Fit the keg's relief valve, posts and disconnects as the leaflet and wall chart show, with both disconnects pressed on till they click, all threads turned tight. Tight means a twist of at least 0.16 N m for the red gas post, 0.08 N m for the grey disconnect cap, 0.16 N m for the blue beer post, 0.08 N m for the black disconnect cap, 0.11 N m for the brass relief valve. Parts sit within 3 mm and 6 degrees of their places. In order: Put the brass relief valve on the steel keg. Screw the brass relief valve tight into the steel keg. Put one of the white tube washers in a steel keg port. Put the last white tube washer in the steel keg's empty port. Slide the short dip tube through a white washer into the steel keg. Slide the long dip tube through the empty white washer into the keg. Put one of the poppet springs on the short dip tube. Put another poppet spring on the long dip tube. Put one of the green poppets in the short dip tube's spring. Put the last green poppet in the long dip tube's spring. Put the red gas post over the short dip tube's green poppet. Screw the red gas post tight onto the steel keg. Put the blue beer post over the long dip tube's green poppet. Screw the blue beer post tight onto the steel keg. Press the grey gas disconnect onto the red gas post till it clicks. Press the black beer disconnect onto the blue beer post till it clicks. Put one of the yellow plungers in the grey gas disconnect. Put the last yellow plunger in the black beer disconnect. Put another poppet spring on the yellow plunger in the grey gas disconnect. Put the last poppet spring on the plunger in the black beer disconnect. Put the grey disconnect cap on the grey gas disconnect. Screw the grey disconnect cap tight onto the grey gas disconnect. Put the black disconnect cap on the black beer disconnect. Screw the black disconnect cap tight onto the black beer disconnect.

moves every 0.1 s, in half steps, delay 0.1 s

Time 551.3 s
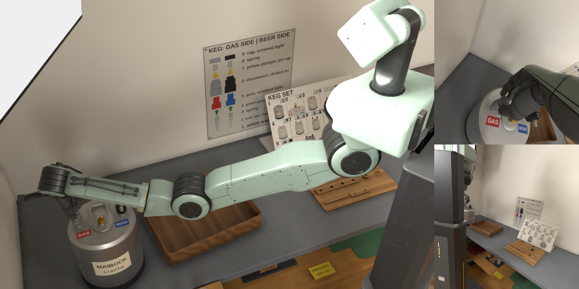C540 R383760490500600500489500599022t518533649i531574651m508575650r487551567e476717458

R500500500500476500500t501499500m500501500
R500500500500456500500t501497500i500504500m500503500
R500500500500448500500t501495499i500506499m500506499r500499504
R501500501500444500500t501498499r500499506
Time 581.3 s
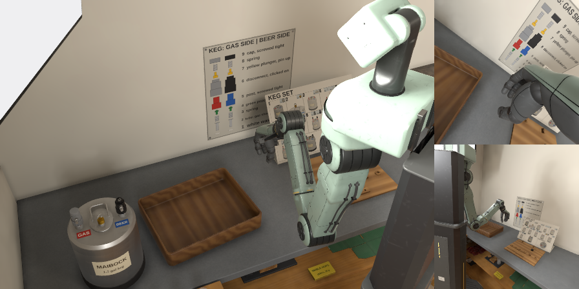C540 R539786576500600500465500594034t519530648i531582650m508583650r487549580e566776479

R594528542
R593528540501498499500
R594530539
R596528540501498499500
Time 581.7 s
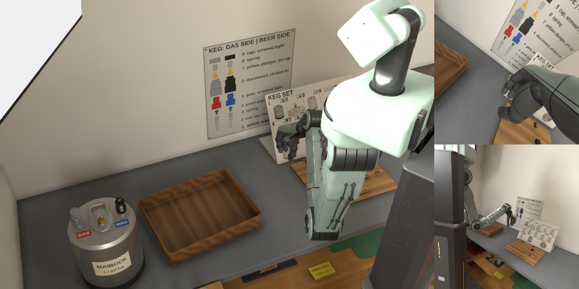C540 R560793585500600500463500593034t519530648i531582650m508583650r487549580e572775483

R594528539
R594528542501498499500
R594530542
R596528540501498499500
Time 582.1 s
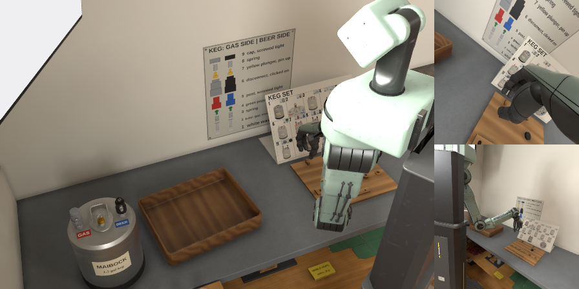C540 R581799594500600500461500592034t519530648i531582650m508583650r487549580e579772490

R596528540
R593528540501498499500
R593528540
R593528540501498499500
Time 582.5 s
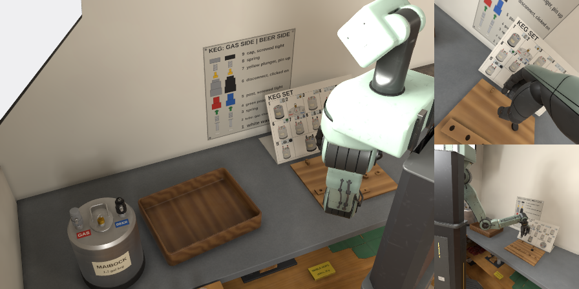C540 R603806603500600500459500591034t519530648i531582650m508583650r487549580e588767500

R587526538
R584524535501498499500
R568532529
R552542523
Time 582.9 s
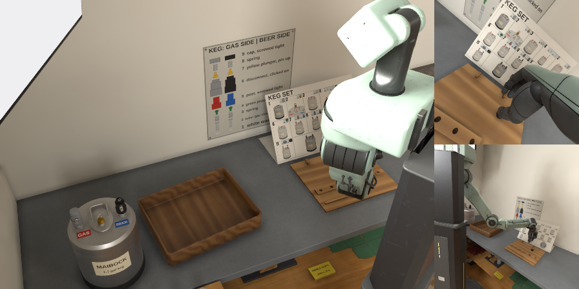C540 R623812612499600500458500591034t519530648i531582650m508583650r487549580e600757511

R530542514
R509532505
R497520500
hold
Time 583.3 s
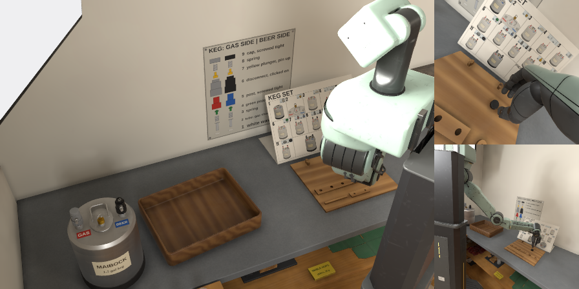C540 R631821615500600500458500591034t519530648i531582650m508583650r487549580e606751517

hold
hold
hold
R496520502
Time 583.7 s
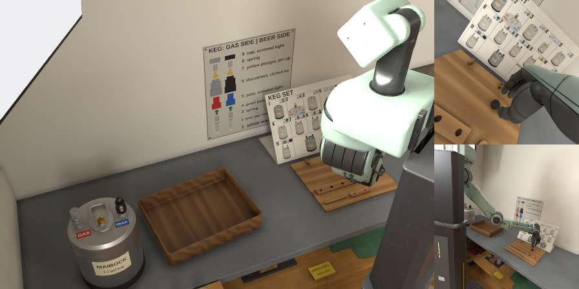C540 R631822615500600500458500591034t519530648i531582650m508583650r487549580e605751516

R492540503
R493544505
R497538503
R500530500
